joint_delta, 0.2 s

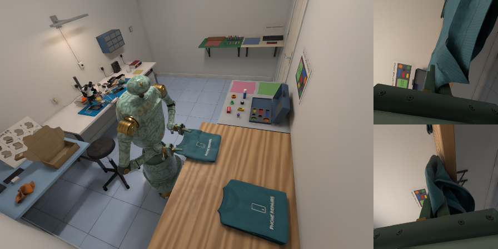R joints -1 34 -58 122 -68 -63 20, 383 -108 832, 99 17 0, 0 -1 -100, 7. L joints 4 36 -64 122 -64 -68 22, 383 99 837, 98 -18 0, 0 0 -100, 5. Torso joints 268. Base. Camera 863 -855 1884, -35 66 -67, 93 34 -14

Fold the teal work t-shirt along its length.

R494497490466441488559497 L493496490463437489559498 B500500500
